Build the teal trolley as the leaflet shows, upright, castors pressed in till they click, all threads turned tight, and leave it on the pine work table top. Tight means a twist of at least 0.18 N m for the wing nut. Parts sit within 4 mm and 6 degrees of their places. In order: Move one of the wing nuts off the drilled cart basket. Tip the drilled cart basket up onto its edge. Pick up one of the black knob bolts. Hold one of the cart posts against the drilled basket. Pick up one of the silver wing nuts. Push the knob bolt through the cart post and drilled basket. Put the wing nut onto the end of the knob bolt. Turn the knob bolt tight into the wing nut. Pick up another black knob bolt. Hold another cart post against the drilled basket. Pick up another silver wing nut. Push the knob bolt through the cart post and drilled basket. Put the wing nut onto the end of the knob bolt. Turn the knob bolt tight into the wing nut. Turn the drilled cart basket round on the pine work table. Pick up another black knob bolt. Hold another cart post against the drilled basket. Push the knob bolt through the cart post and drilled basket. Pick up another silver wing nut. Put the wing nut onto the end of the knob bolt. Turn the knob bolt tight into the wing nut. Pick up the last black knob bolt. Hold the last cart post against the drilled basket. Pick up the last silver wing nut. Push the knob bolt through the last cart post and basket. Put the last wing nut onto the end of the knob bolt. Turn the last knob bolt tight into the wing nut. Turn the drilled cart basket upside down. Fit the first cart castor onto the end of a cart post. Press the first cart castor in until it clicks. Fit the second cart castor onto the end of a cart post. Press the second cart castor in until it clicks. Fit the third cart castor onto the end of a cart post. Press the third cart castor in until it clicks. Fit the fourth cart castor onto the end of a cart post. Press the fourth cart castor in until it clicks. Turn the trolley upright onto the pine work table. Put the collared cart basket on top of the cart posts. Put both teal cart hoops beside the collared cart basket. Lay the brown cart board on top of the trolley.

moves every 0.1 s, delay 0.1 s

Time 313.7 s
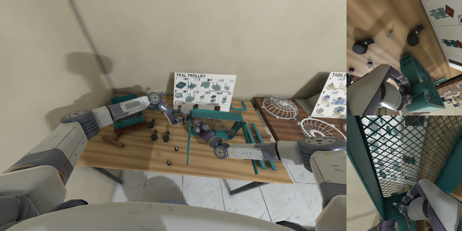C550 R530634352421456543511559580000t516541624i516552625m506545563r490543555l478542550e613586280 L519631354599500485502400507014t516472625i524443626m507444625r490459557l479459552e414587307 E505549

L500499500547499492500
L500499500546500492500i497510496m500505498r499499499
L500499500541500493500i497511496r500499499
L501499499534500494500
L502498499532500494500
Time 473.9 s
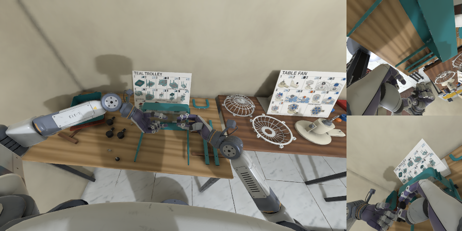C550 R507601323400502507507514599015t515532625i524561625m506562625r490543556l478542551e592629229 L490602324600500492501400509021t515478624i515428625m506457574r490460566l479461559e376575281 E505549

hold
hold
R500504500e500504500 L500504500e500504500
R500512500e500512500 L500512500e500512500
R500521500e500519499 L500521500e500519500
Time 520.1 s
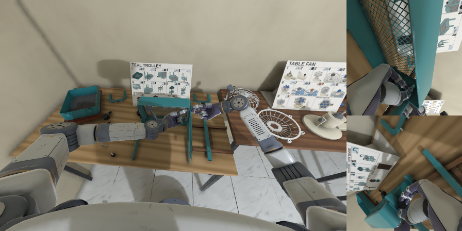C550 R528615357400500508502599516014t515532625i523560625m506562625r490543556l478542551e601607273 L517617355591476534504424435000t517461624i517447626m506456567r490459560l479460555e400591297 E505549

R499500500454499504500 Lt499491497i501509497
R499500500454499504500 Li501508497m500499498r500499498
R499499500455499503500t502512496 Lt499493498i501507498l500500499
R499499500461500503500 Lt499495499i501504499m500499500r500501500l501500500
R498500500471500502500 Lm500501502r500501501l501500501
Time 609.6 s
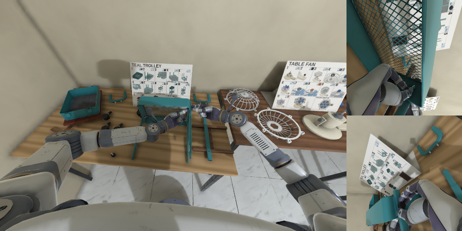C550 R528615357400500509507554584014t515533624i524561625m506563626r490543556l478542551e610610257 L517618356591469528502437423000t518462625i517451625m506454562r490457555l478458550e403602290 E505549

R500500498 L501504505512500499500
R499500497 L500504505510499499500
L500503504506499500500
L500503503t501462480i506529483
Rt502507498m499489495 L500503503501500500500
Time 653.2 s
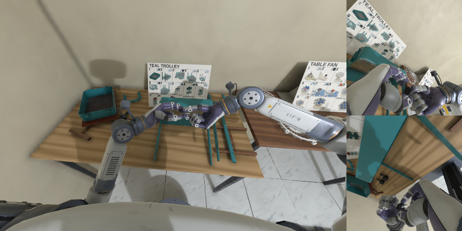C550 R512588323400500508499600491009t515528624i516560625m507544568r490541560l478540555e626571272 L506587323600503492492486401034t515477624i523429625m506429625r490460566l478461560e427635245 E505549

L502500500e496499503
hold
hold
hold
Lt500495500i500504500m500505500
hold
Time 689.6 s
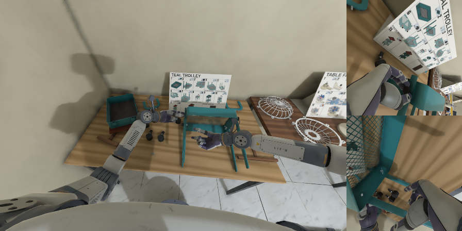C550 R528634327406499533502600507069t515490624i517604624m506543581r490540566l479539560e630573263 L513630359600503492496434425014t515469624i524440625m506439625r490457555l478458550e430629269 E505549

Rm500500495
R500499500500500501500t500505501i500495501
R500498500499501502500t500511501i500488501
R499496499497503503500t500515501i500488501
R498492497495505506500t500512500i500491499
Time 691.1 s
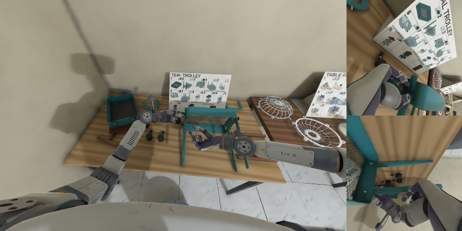C550 R523620324425483564461589478012t515528625i516565626m506543574r490540566l479539560e632570261 L513630359600503492496434425014t515469624i524440625m506439625r490457555l478458550e430629269 E505549

R493494496490508512500t500506498i501493498m500500499r500500499l500500499
R492495496489508512500t500502500i500499500m500501500r500501500l501500500
R492496496488508512500
R492497497489508512500i499503501m500500501r500500501
R493499497489508512500
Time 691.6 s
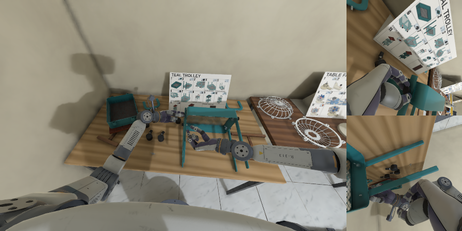C550 R520617323441483579438572469006t515531624i516561625m506544574r490541566l479539559e631571263 L513630359600503492496434425014t515469624i524440625m506439625r490457555l478458550e430629269 E505549

R492501497489508512500
R491501497489507512500
R491502498488507512500e494512504
R492502498488508512500e494511504
R491503498489508512500e493514503
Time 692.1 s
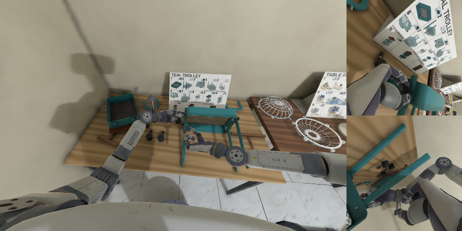C550 R516617322457490590419549466007t515531624i515562626m506544575r490540566l479539560e628578264 L513630359600503492496434425014t515469624i524440625m506439625r490457555l478458550e430629269 E505549

R491504498489507512500e492516502
R491505499488507512500e492516502
R491504499488507512500e492515502
R490504499489507512500e491516502
R490504499489507512500e490516502
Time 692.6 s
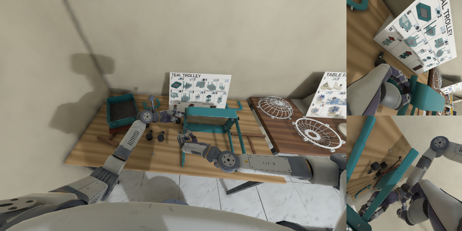C550 R511620321471503596407522471007t515531624i515562626m506544575r490540566l479539560e624586266 L513630358600503492496434425014t515469624i524440625m506439625r490457555l478458550e430629269 E505549

R491504499488507512500e490515502
R491503499488508512500
R490503499488508512500 Lt502488497
R489502499488507513500
R490501500488507512500
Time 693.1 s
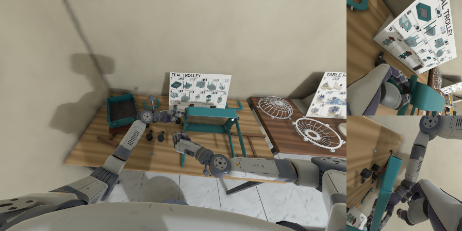C550 R506623321483521596402491484007t515531624i515562626m506544575r490540566l479539560e617596267 L513630358600503492496434425014t515469624i524440625m506439625r490457555l478458550e430629269 E505549

R490501500489508512500
R489500499489508512500
R490500499489507511500
R494499500493504507500
hold
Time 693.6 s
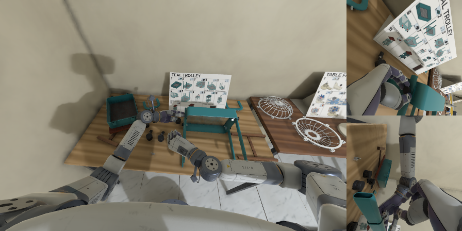C550 R501624321489537592404470501007t515531624i515562626m506544575r490540566l479539560e611603267 L513630358600503492496434425014t516469624i524440625m506439625r490457555l478458550e430629269 E505549

hold
R496499500495504505500e494504503
R492498500490507510500e487510503
R489498500488508512500e484514502
R489498500488508512500e483515501
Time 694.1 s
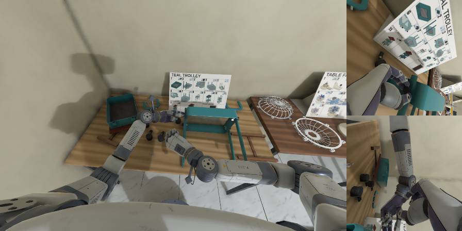C550 R498624321491545589408462510007t515531624i515562626m506544575r490540566l479539560e608606268 L513630358600503492496434425014t516469624i524440625m506439625r490457555l478458550e430629269 E505549

R490497500489509512500e483514500
R490497500489509512500
R491497499489508511500
R491497499489508512500
R491498500489509512500
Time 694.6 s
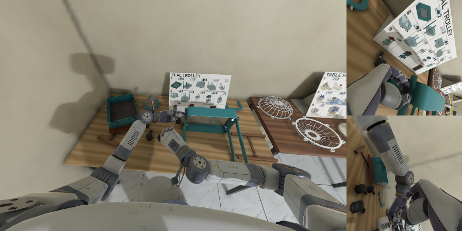C550 R493623320492561579422447534007t515531624i515562626m506544575r490540566l479539560e599613268 L513630358600503492495434425014t516469624i524440625m506439625r490457555l478458550e430629269 E505549

R492498500489509511500
R492498499489508511500
R491500499489508511500
R492501499490509511500
R492501499490509512500e482511495
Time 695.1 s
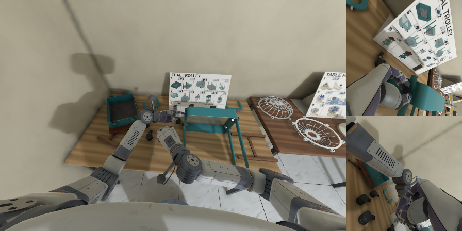C550 R487623319488576564444442559007t515531624i515562626m506544575r490540566l479539560e586622264 L513630358600503492495434425014t516469624i524440625m506439625r490457555l478458550e430629269 E505549

R492502499489508512500
R492504500489509512500
R492506499489509512500
R493507498489509512500
R494509498489509511500
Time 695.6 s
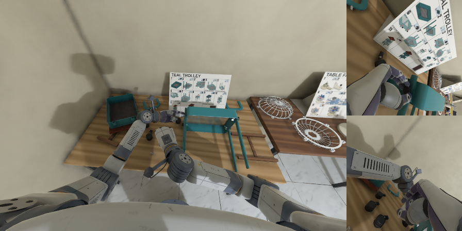C550 R483625318481584551466445576007t515531624i515562626m506544575r490540566l479539560e578627261 L513630358600503492495434425014t516469624i524440625m506439625r490457555l478458550e430629269 E505549

R493510498489509511500
R493512498488509511500
R494514498488508511500
R494515498489508511500e489506488
R494516498489509511500e489506488
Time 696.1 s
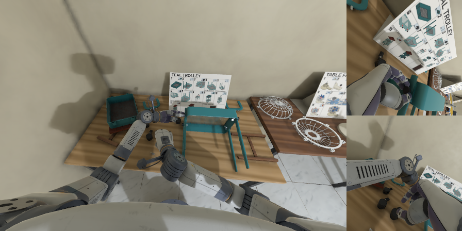C550 R479631317469588536490460591007t515531624i515562626m506544575r490540566l479539560e570632253 L513630358600503492495434425014t516469624i524440625m506439625r490457555l478458550e430629269 E505549

R494518498489509511500
R494520497488509511500
R494520497488509511500 Lt500489497
R494522498488509510500
R495523498489508509500
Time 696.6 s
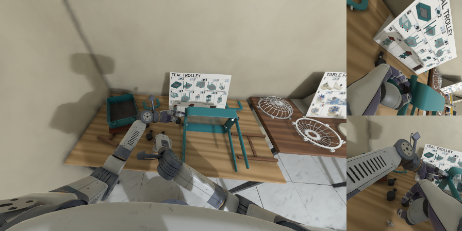C550 R475641315456587523513481597007t515531624i515562626m506544575r490540566l479539560e563635245 L513630358600503492495434425014t516469624i524440625m506439625r490457555l478458550e430629269 E505549

R495524498490507508500
R496522498493505506500e497501492
R499521499496503503500
R500516499498501501500
R500510499
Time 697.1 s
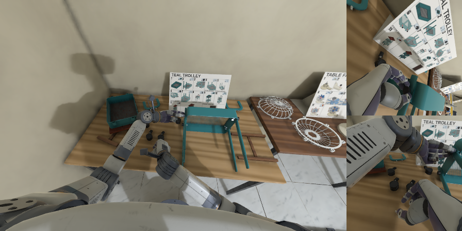C550 R472654314447584515525499597007t515531624i515562626m506544575r490540566l479539560e560636239 L513630358600503492495434425014t515469624i524440625m506439625r490457555l478458550e430629269 E505549

R500504500
hold
hold
R501502500
R501504500
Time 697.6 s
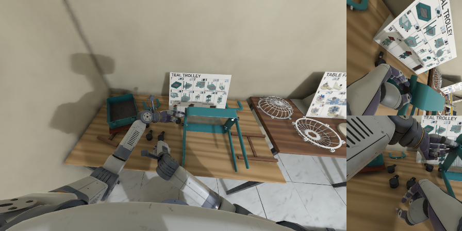C550 R472656314447584514525499597007t515531624i515562626m506544575r490540566l479539560e560637238 L513630358600503492495434425014t515469624i524440625m506439625r490457555l478458550e430629269 E505549

R500508500
R500510500
R500512500
R500513500
R500513500
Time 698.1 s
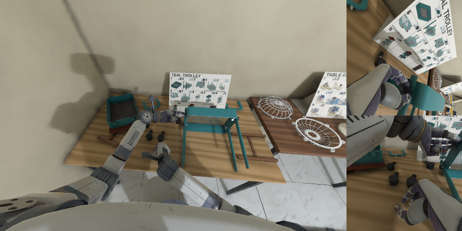C550 R472662314447584514525499597007t515531624i515562626m506544575r490540566l479539560e560637237 L513630358600503492495434425014t515469624i524440625m506439625r490457555l478458550e430629269 E505549

R501511500
R501509500
R500505500
R500502500
R500501500
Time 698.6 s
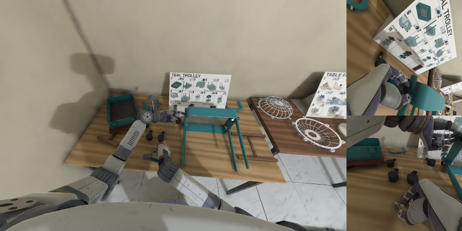C550 R472666314447584514525499597007t516531624i515562626m506544575r490540566l479539560e560637236 L513630358600503492495434425014t515469624i524440625m506439625r490457555l478458550e430629269 E505549

Rt499500500
Lt502488497i499505499
Rt499505500i501494500
hold
Rt500505500i501494500
Rt499506500i500494500 L501500500
Ri500494500
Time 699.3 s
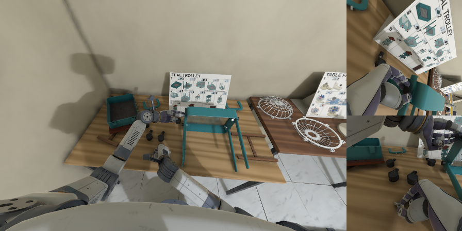C550 R472666314447584514525499597000t516535625i516557626m506543575r490540566l479539560e560637236 L513630359600503492495434425014t516469625i524440625m506439625r490457555l478458550e430629269 E505549

Rt499506499
Rt499503499i501496499
Rt499507497i501492497m500500498r500500498l500500499
Rt500510496i502489496m500500497r500500497l500500497
Ri502491497m500500497r500500497
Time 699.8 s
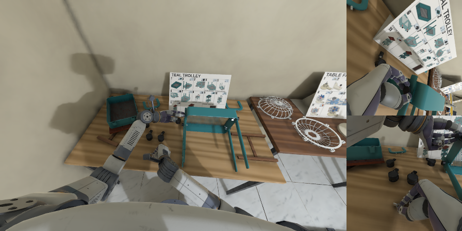C550 R472666314447584514525499597000t516538625i517552626m506544573r490540565l479539559e560637236 L513630358600503492495434425014t516469625i524440625m506439625r490457555l478458550e430629269 E505549

Rt499507498i501494498m500500497r500500497l501500497
Rt499505499i500496499m500500497r500500497
Rm500500497l500501498
R500500500i501495498r500501498
R500498500
